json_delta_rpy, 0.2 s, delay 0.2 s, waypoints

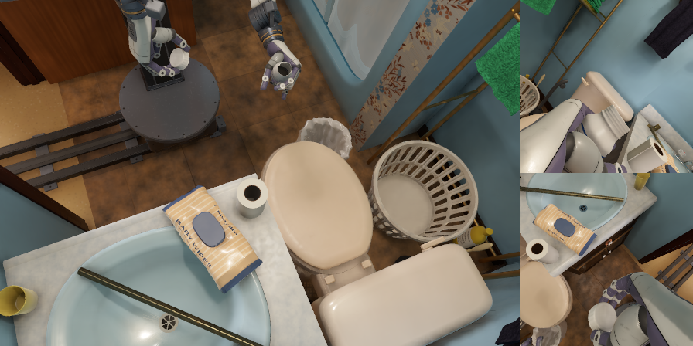R 463 6 1117, 1 65 -76, 35 -71 -61, 35, tips 16 21 124, 24 71 125, 6 70 125, -10 43 56, -22 42 51. L 511 243 940, 74 -64 -21, -64 -77 6, 12, tips 17 -9 125, 20 -41 117, 5 -30 95, -8 -25 92, -37 -67 113. Base. Camera 994 -68 1826, -30 19 -94, 37 93 7

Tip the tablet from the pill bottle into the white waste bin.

{"right": {"position": {"x": -0.1, "y": -0.2, "z": 0.1}, "rotation": {"roll": 0.0, "pitch": 0.2, "yaw": -0.3}, "grip": 0.20, "thumb": {"thumb_x": 2.8, "thumb_y": 36.9, "thumb_z": -13.0}, "index": {"index_x": -2.7, "index_y": -18.7, "index_z": -5.6}, "middle": {"middle_x": -0.2, "middle_y": -16.2, "middle_z": -6.0}, "ring": {"ring_x": -0.1, "ring_y": 0.3, "ring_z": -0.2}, "little": {"little_x": 0.7, "little_y": -0.8, "little_z": 0.8}}, "left": {"position": {"x": -0.6, "y": 87.0, "z": -47.3}, "rotation": {"roll": -12.5, "pitch": 5.1, "yaw": 11.8}, "grip": 0.00, "thumb": {"thumb_x": -1.3, "thumb_y": -9.1, "thumb_z": 0.6}, "index": {"index_x": 0.2, "index_y": 6.6, "index_z": -3.8}, "middle": {"middle_x": 0.1, "middle_y": 4.2, "middle_z": -9.2}, "ring": {"ring_x": 0.9, "ring_y": 4.0, "ring_z": -8.2}, "little": {"little_x": 0.0, "little_y": -0.1, "little_z": 0.0}}, "base": {"forward": 0.0, "left": 0.3, "turn_left": 0.0}}
